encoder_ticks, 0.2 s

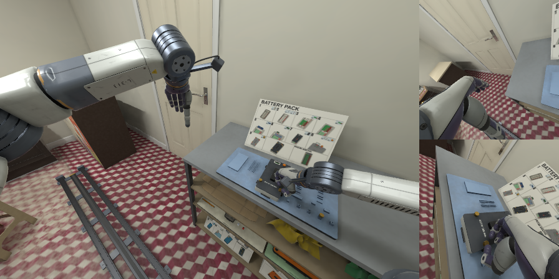R joints 68 96 -88 132 47 -51 59, 411 -390 51, -1 0 -100, 99 -11 -1, 6, tips 18 32 106, 18 63 108, 7 43 74, -10 40 66, -22 39 60. L joints 112 11 -83 82 -106 91 -110, 588 -40 341, 0 0 -100, -100 0 0, 96, tips 15 12 123, 21 -106 124, 4 -106 125, -13 -107 122, -28 -104 102. Torso joints 680. Base. Camera 135 -20 558, 79 -18 -58, -23 -97 0
2824,3145,1051,3554,2580,1469,2719,6,18,32,106,18,63,108,7,43,74,-10,40,66,-22,39,60,3317,2171,1102,2977,847,3089,794,96,15,12,123,21,-106,124,4,-106,125,-13,-107,122,-28,-104,102,680,0,0,2048

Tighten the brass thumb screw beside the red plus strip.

2795,3171,1081,3492,2801,1618,2331,7,18,31,107,18,63,108,7,43,74,-10,40,66,-21,39,60,3317,2170,1102,2977,847,3089,794,96,15,12,123,21,-106,124,4,-106,125,-13,-107,122,-28,-104,102,680,0,0,2048
